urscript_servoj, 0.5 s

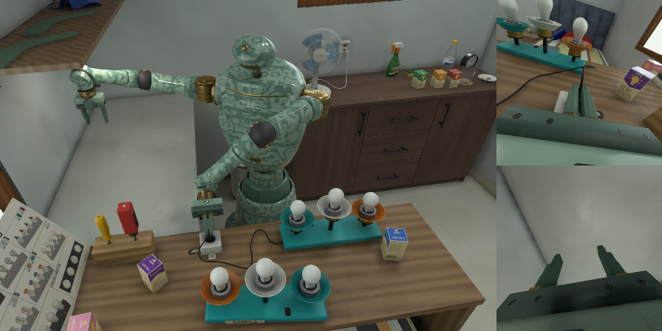R joints 103 91 -67 76 -157 149 -107, 363 -658 223, 0 0 -100, -49 87 0, 66. L joints 108 -21 -143 66 -162 104 104, 661 20 76, 86 47 -22, 48 -88 1, 6. Torso joints 232. Base. Camera 1321 448 949, -73 -30 -61, -36 93 -3
servoj([1.8023, 1.5918, -1.1673, 1.3317, -2.7437, 2.5985, -1.8606]) # right
rq_move(101) # right
servoj([1.8893, -0.3637, -2.5029, 1.1529, -2.8311, 1.8129, 1.8107]) # left
rq_move(242) # left
set_torso([0.232])
set_base([0.000, 0.000, 0.0000])

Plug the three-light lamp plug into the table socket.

servoj([1.8041, 1.5803, -1.1623, 1.3206, -2.7631, 2.6135, -1.8745]) # right
servoj([1.8560, -0.3558, -2.4913, 1.1319, -2.8169, 1.7829, 1.8072]) # left
rq_move(252) # left
set_torso([0.230])
set_base([0.000, 0.000, -0.0003])
